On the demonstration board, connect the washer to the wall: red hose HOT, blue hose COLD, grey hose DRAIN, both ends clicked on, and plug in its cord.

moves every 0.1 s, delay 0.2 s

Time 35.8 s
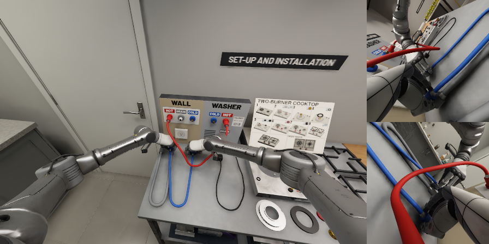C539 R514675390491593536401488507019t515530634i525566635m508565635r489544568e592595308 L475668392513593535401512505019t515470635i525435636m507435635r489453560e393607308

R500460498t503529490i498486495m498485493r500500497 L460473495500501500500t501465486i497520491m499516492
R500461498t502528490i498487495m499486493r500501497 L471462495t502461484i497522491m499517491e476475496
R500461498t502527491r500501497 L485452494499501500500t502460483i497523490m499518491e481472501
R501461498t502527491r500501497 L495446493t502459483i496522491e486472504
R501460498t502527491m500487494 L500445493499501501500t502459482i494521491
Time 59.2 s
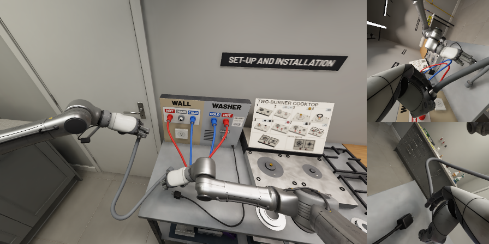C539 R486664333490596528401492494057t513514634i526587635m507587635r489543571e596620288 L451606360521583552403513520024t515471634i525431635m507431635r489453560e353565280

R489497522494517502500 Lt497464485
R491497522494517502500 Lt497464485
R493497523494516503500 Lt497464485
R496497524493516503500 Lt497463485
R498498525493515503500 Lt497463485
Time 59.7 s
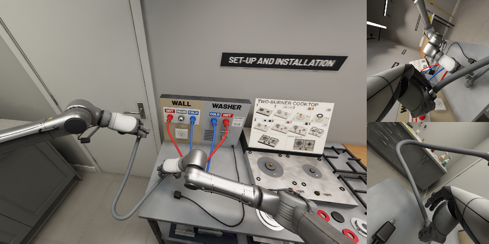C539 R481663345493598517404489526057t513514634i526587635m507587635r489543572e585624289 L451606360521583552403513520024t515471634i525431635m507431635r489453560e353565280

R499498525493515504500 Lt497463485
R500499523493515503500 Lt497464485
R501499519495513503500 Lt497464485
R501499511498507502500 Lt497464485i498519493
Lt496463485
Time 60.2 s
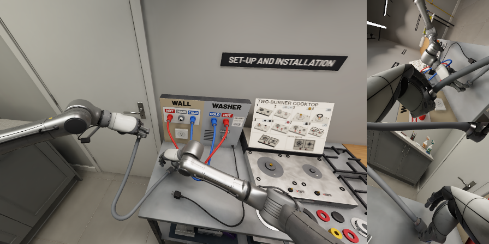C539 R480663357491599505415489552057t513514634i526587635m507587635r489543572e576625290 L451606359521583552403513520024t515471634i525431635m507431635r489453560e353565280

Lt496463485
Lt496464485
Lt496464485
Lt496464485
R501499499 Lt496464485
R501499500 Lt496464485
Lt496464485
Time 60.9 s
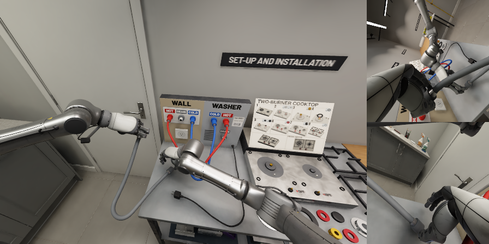C539 R480663358490599505416489553057t513514634i526587635m507587635r489543572e576625290 L451606359522583552403513520024t515471634i525431635m507431635r489453560e353565280

Lt496464485
Lt496464485
Lt496464485
Lt496464485
Lt495464485
R501505498499499500500t501504500i500496500m500496500 Lt495464485
R500515497499498500500t501505500i500495500m500495500 Lt495464485
R500522497499498501500i500495500m500495500 Lt495464485
R500523498t501504500i500495500m500495500 Lt495464485
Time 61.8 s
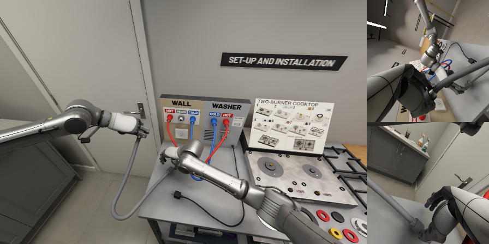C539 R480665358490599504415490552053t513516634i526585635m507585635r489543572e575626290 L451606359522583552403513520024t515471634i525431635m507431635r489453560e353565280

R500521499t501504500i500495500m500495500 Lt495464485
R501519498i500495500m500495500 Lt495464485
R501513498501499500500t501504500i500495500m500495500 Lt495464485
Rt501504500i500495500m500495500 Lt495464485
R501500499500500500500t501504500i500495500m500495500 Lt495464485
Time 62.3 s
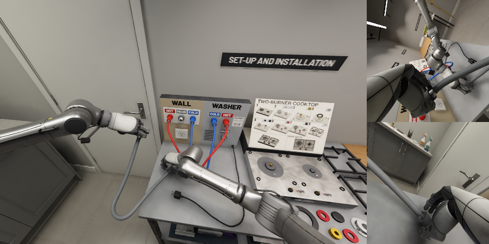C539 R479677358489599503415489551039t514522634i526577635m507577635r489543572e574628288 L451606359521583552403513520024t515471634i525431635m507431635r489453560e353565280

R501499499t501504500i500495500m500495500 Lt495464485
Rt501504500i500495500m500495500 Lt495464485
Rt501504500i500495500m500495500 Lt495464485
Rt500499500i500494500m500501500 Lt495464485
Rt501507499i499497499m500497499r500500499 Lt494464485
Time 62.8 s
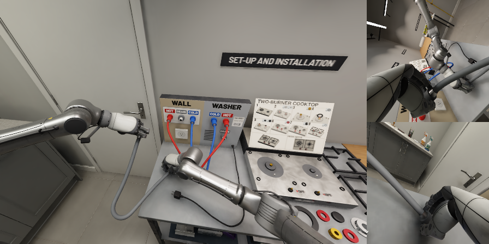C539 R479677358490599503415489551027t515527634i526570636m507570636r489543572e574628288 L451606359522583552403513520024t515471634i525431635m507431635r489453560e353565280

Rt502518496i498494498m499493497r500500497 Lt494464485
Rt503528491i498490496m499488495 Lt494464485
Rt503526491i498488496r500500497 Lt494464485
Rt502526492i498486496m500486495r500500497 Lt494464485
Rt502525492r500500497 Lt494464485
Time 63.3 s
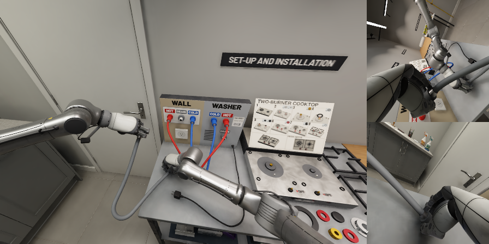C539 R479677358490599503415489551024t515529634i526569635m507570635r489543569e574628288 L451606359522583552403513520024t515471634i525431635m507431635r489453560e353565280

Rt502525492r500500497 Lt494464485
Rt502526492r500501497 Lt494464485
Rt502526492r500501497 Lt494464485
Rt502526492r500501497 Lt494464485
Rt502526492r500501497 Lt494464485
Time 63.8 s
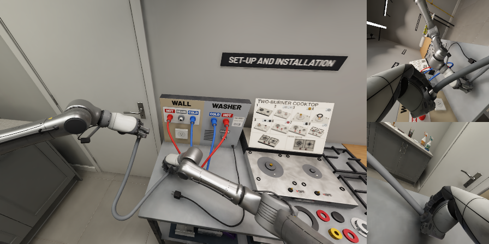C539 R479677358490599503415489551024t515529634i525568636m508569635r489544564e574628288 L451606359522583552403513520024t515471634i525431635m507431635r489453560e353565280

Rt502526492 Lt494464485
Rt502526492r500501499 Lt494464485
Rt502526492i498488496r500502499 Lt493464485
Rt502526492 Lt493464485
Rt502526492 Lt493464485
Rt502526492 Lt493464485
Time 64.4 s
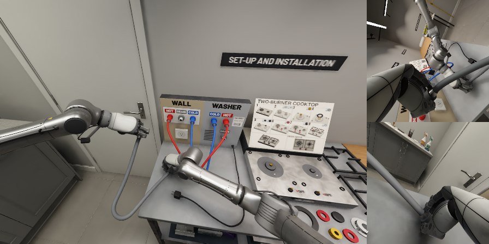C539 R479677358490599503415489551024t515529634i525568636m508569635r489547560e574628288 L451606359522583552403513520024t515471634i525431635m507431635r489453560e353565280

Rt502526492 Lt493464485
Rt502526492 Lt493464485
Rt502526492 Lt493464485
Rt502526492 Lt493464485
Rt502526492 Lt493464485
Rt502526492 Lt493464485
Rt501526492 Lt493464485
Rt501526492 Lt493464485
Rt501526492 Lt493464485
Rt501526492 Lt493464485
Rt501526492i499488496 Lt492464485
Rt501526492 Lt492464485
R501496498t502532489i498485495m498484493 Lt492464485
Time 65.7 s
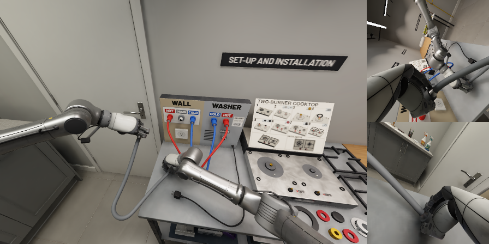C539 R479677358490599503415489551024t515529634i525568636m508569635r489547560e574628288 L451606359522583552403513520024t515471634i525431635m507431635r489453560e353565280

R500486496t503538485i497483493m498481491 L502498498t492464485
R500474494t503539484i497482493 L503498498t492464485
R500466491t504540484i497481493m499479491 L503499498t492464485
R501462490t504540483 L503499498t492464485
R504462488t504540483 L504498498t492464485
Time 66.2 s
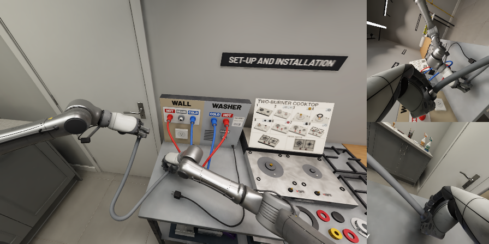C539 R479668356490599504415489551023t515529634i527567635m506569635r489547560e576627289 L451606359522583552403513520024t515471634i525432635m507431635r489453560e353565281

R511463485502499500500t504540483m500480491 L505498498t492464485
R521466479506497499500t503540483 L507499499t492464485
R532470475508496497500t503540484 L510500499t492464485
R538473472509495497500t503540483 L511500498t492464485
R540475471510495497500t503540483 L511499498t492464485
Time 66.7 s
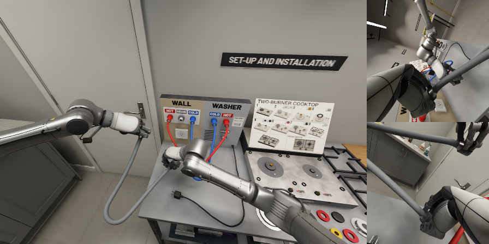C539 R488649347491599511413487547023t515529634i527567635m508569636r489547560e588625287 L454606360522583552403513520024t515471634i525432635m507431635r489453560e355567283

R540476471510495497500t503540483 L510499498t492464485
R540477472509495497500t503540483 L510500499t492464485
R543479475510494496500t504540483 L510500500t492464485
R547483480510494497500t504540483 L511500502t492464485
R551490488509494499500t504540483m498479490 L517500506499499501500t492464485
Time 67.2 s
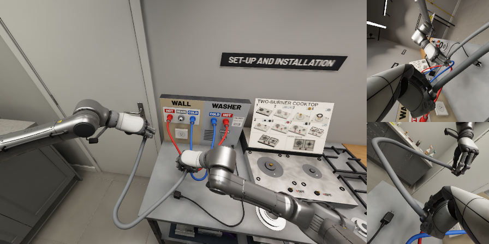C539 R506638335494596528409483538023t515529634i527567635m508569636r489547560e610621276 L459607360522583552403513520024t515471634i525431635m507431635r489453560e357571286

R553497497507493502500t504540483 L523501512496499501500t492464485
R553505507504493505500t504540483 L528502520494499501500t492464485
R551511515502494508500t504540483 L529503525493498501500t492464485
R548516522502495508500t504540483 L528502525493498501500t492464485
R544518524502495507500t504540483 L525501523494498501500t492464485
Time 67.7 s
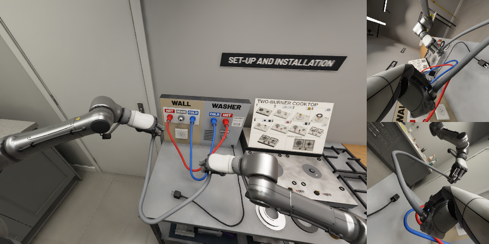C539 R535636335485591540406475524023t515529634i527567636m508569636r489547560e635605258 L471608368519587545402513517024t515471634i525431635m507431635r489453560e367578301

R538517523501495507500t504540483 L522501521495498501500t492464485
R535515522501496506500t504540483e513459513 L520501518495499501500t492464485i498519492
R534515526501496505500t504540483e502484512 L519503519495499501500t492464485
R531515532501496506500t504539483e491512511 L520506522495498501500t492464485
R523512536501496506500t504540483e483526515 L518510522496499501500t492464486
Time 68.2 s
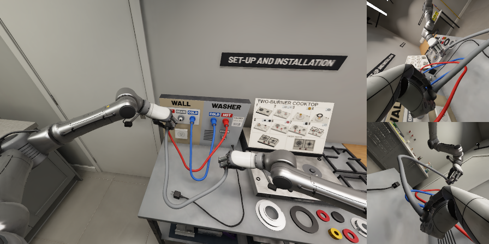C539 R555646349472587541408463516023t515529634i527567636m508569636r489547560e643587259 L483610380516592536402512513024t515471634i526431635m507431635r489453560e382581315

R515511538501497503500t504539483e479525522 L515511520t492464486
R507510539t504539484e477518529 L511512517500500500500t492464486
R501507540t504539484 L507513515t492464486
R498505541t504539484 L505514515t492464486
R498506541t504539484 L506515515t492464485
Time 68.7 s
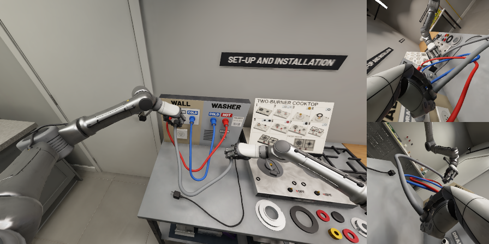C539 R562652370465585541410457512023t515529634i527568636m508569636r489547560e633598270 L490617391515593533401512511024t515471634i526432635m507431635r489453560e393584322

R498506537t504539484 L506513513t492464485
R499504529t504539484 L505510510t492464486
R499502518t504539484e482498521 L503505505t492464486
Rt504539484 L500501501t492464486
Rt505539484 Lt492464486
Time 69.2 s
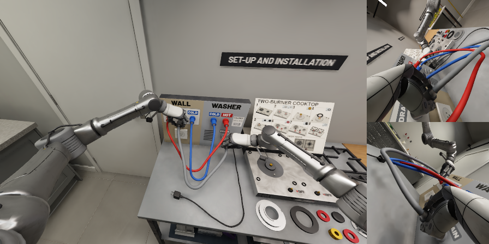C539 R562655387465585540410457512023t515529634i527567636m508569636r489547560e620601284 L493624397515593533401512511024t515471634i526432635m507431635r489453560e400587324

Rt505539484 Lt492464486
R500498499t505539484 Lt492464486
Rt505539484 L500499499t492464486
Rt505539484 Lt492464485
R498498499t505539484 Lt492464485
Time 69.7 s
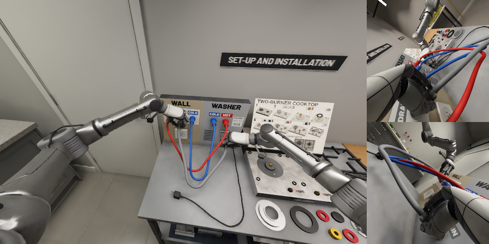C539 R562655388466585541410458512023t515529634i527567636m508569636r489547560e620601285 L493624398515593533401512511024t515471634i526432635m507431635r489453560e400587324

R498498499500499500500t505539484 Lt492464486
Rt505539484 Lt492464486
Rt505539484 Lt492464486
Rt505539484 Lt492464485
R500499499t505539484 L500499500499501500500t492464485
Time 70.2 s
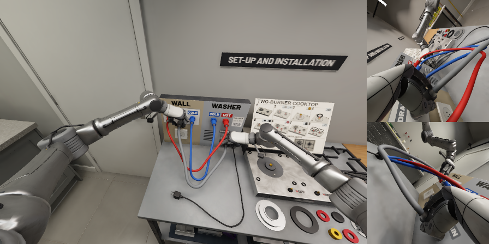C539 R561655388466585540410458512023t515529634i527567636m508569636r489547560e620601285 L493624398515593533401512511024t515471634i526432635m507431635r489453560e400587324

R499499505500500500500t505539484 L500498505498502500500t492464485
R499499511500501500500t505539484 L500498511497502500500t492464485
R499499512t505539484 L500498512t492464485
R500499509t505539484 L500498510t492464485
R500498506500500500500t505539484 L500498507499500501500t492464486
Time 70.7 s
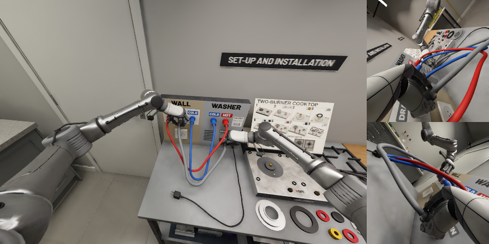C539 R561656392466585541410458513023t515529634i527567636m508569636r489547560e616601288 L494624402516594530402513512024t515471633i526432635m507431635r489453560e403586327

R501498505t505539484 L500497505t492464486
Rt505539484 Lt492464485
Rt506539484 Lt492464485
Rt506539484 L499499500t492464485
Rt506539484 Lt492464485
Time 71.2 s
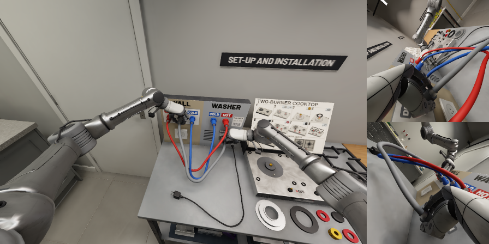C539 R561656395466585540410458514023t515529634i527567636m508569636r489547560e614600291 L494624404515594529401512512024t515471633i526431635m507431635r489453560e406585328

Rt506539484 Lt492464485
R500498500t506541483i496480492m497478489 Lt493463485i496520492
R500498503t506541482m497477489 L500499503t493462484m499519492
R501498507t506542482i495479492 L500499507t493462484
R501498509t506542482 L500499509t493462484i497521491
R501498510t506542482 L501499510t493462484
